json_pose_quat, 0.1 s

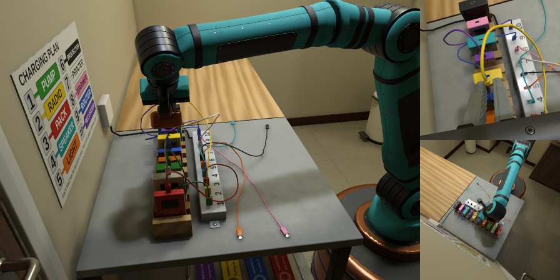R 821 8 1019, 0 -53 -85, -100 0 0, 11. Base. Camera 774 774 1399, -6 -85 -53, -99 10 -4
{"arm": {"position": [0.821, 0.008, 1.019], "rotation": [0.194, 0.679, -0.680, 0.196], "gripper": 0.011}, "base": [0.000, 0.000, 0.000]}

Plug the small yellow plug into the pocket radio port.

{"arm": {"position": [0.832, -0.001, 0.977], "rotation": [0.217, 0.675, -0.670, 0.220], "gripper": 0.000}}
